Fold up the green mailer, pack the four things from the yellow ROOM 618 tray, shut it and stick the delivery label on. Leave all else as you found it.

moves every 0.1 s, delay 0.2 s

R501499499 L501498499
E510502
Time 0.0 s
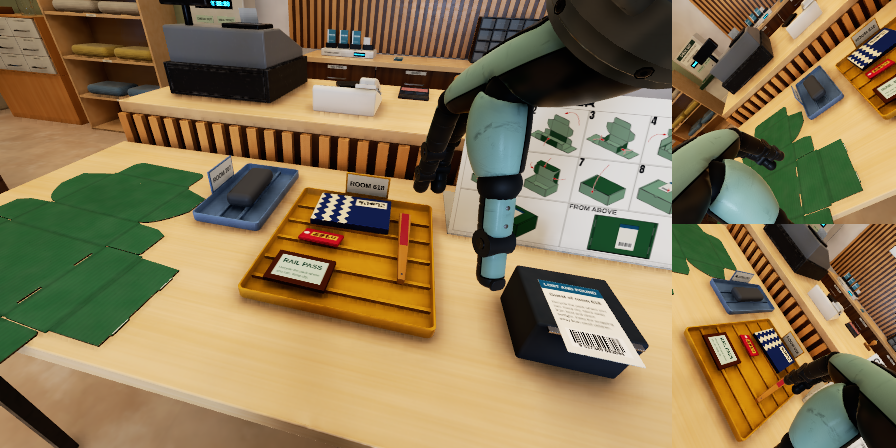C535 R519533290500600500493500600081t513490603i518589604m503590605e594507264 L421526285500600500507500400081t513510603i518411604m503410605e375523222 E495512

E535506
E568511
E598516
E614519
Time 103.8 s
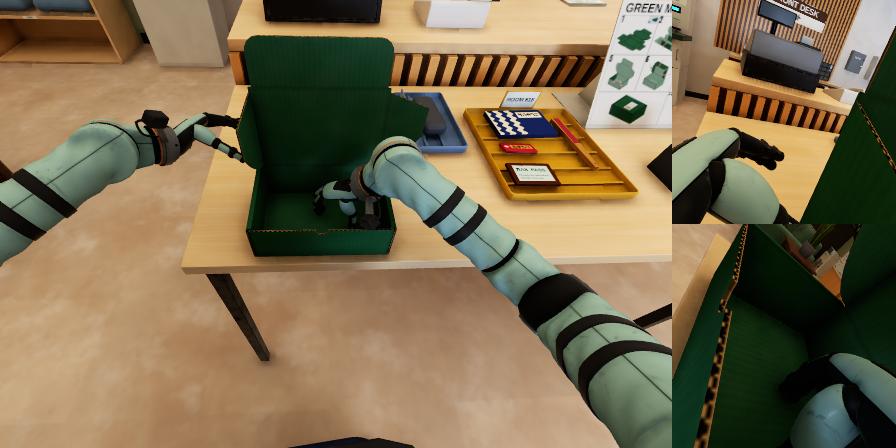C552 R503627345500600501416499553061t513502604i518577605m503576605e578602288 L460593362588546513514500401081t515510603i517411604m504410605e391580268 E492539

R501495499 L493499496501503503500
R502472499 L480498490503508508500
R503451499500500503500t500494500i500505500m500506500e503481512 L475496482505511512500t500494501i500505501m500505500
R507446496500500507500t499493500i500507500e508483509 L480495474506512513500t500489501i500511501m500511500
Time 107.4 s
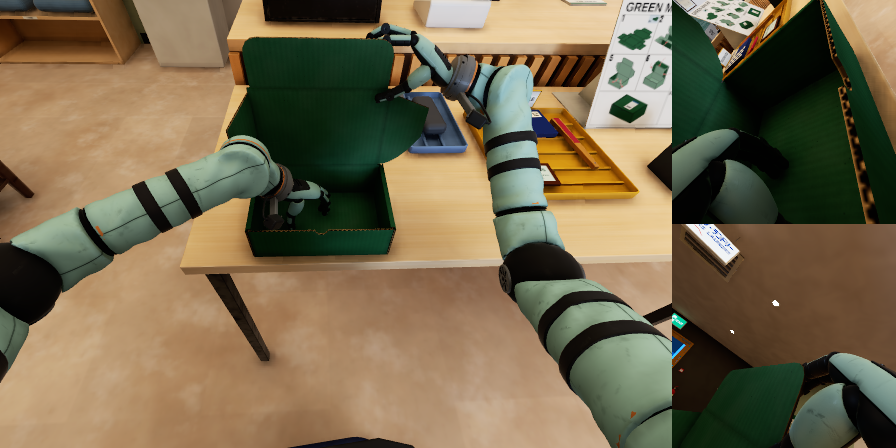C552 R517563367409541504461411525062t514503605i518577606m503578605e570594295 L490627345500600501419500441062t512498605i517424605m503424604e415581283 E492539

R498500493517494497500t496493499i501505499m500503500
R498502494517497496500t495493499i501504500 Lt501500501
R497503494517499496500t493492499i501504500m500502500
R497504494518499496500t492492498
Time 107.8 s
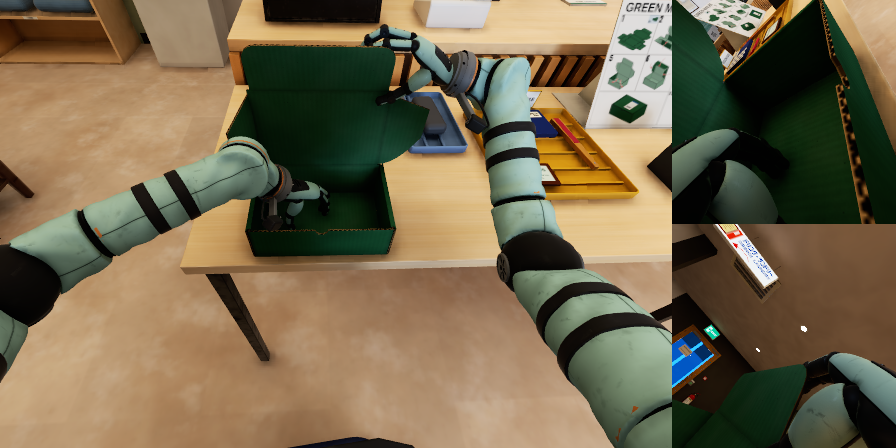C552 R517564364411544507456411495069t518500605i517582605m503581605e568591298 L490627345501600501419501441062t513498604i518424606m504423605e415581283 E492539

R497505494518499496500t491491498i502501500m500502500
R496506495517500496500t490492497 Li500500499
R496507495516500495500t489491497m500502500
R496508495515500495500t488491497
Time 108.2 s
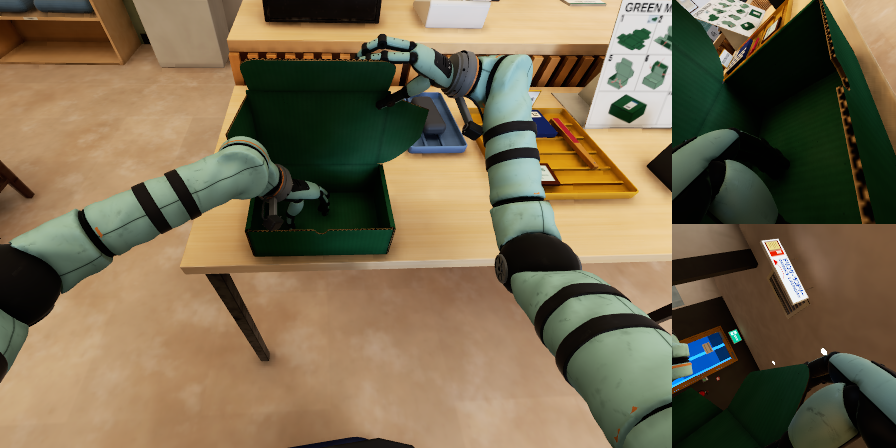C552 R516565362412545516452416476075t518497605i517586605m503583605e568592297 L489627345500600501419501441062t512498604i518424606m503424605e415581284 E492539

R497509496515500496500t488491496
R497509497513500497500t489492496
R498510497512500498500t490492496i503500501m500501500
R498511497512500498500t492492496 Lm501499501
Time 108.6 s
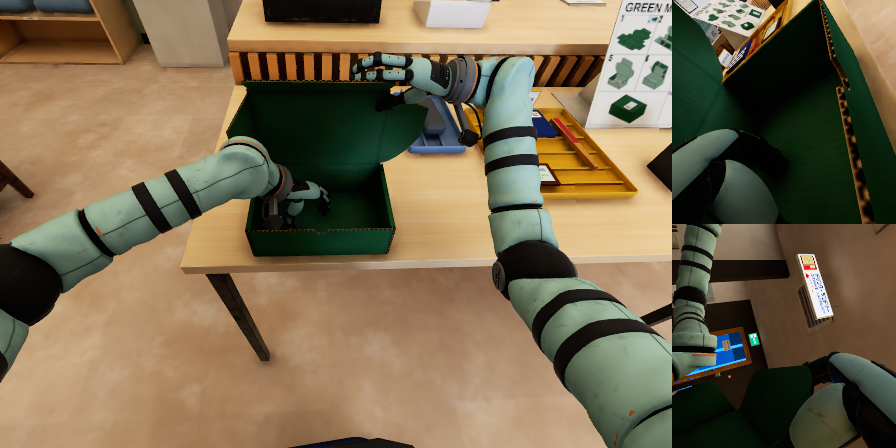C552 R515568359415546527447426458078t514494605i517586605m503585605e568595296 L490626345500600501419501441061t512498604i518424605m503424605e415581284 E492539

R498513498511500497500t498497499i502498501m500499500
R499517498510499496500t502503501i501496501
R499521499508499495500t504514503i501489502m500495500
R498520501503502495500t503527502i500481502m500491500e496507495
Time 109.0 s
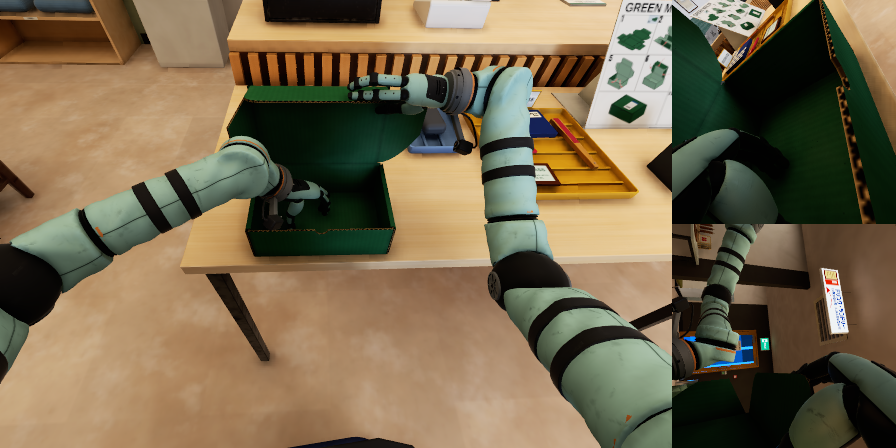C552 R515572358417543535445436447079t508494604i517586605m503585605e567598294 L489626345500600501419501441061t512498605i518424605m503424605e415581284 E492539

R498518502498505495500t503526501i500481502m500492500e496509494
R499516502494508495500t502512500i500488501e498510493
R500511502494507496500t501499499i501494500m500499500 Lm500499502
R501506501497504497500t499489498i502495498m500494500
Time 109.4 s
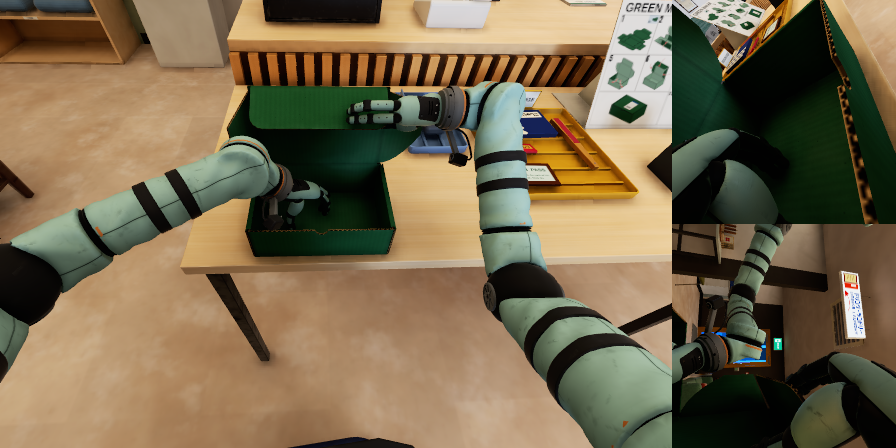C552 R515580358420546539440442445048t512516607i517576607m503577605e566602291 L490626345500600501419501441061t513498605i518424605m504423605e416581283 E492539

R500502501t499484498i502500498m500500499 Lt501501500
Rt499485499i501504498m500503500
Rt500490499i500505499m500505500
R500499500500500500500i500504499 L500499500500500500500
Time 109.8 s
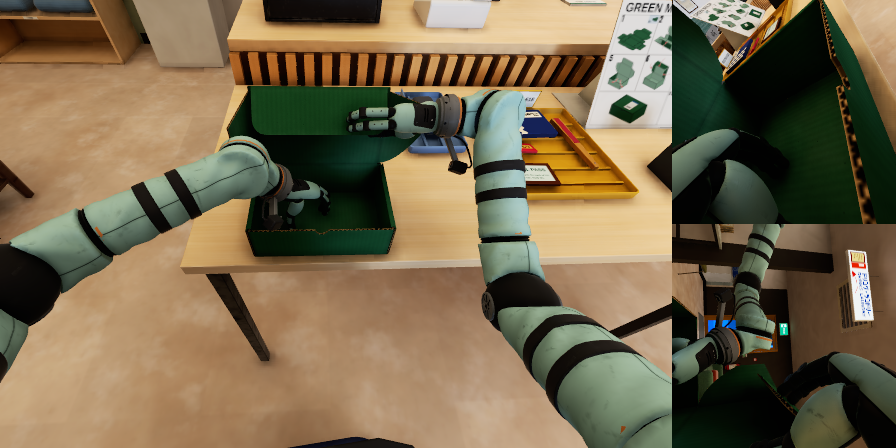C552 R515583359425551542434442452054t513508605i518574605m503575605e566604289 L490626345500600501419501441061t513498605i518424605m504424605e415581283 E492539

Ri500502500
R499499500
Ri500500501 Lt499500500
Lm499498500
